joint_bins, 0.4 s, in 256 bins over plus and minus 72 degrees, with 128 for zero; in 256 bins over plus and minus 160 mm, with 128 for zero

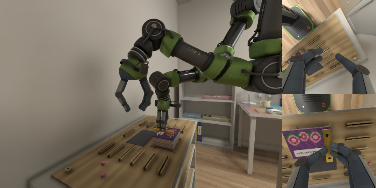R joints -49 28 55 -25 -110 -45, 448 135 117, 1 7 -100, -1 100 7, 4, tips 0 -11 144, 12 10 146, -12 10 146. L joints 17 -1 121 -19 -85 -153, 459 379 270, -1 -1 -100, 66 75 -1, 32, tips 0 25 145, 12 -24 147, -12 -24 147. Torso joints 790. Base. Camera 242 731 357, 48 -87 -11, -88 -48 -3

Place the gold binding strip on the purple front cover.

128 131 115 129 137 132 0 128 128 128 128 128 128 128 128 128 128 128 128 128 128 128 64 128 128 128 128 128 128 128 128 128 128 128 128 128
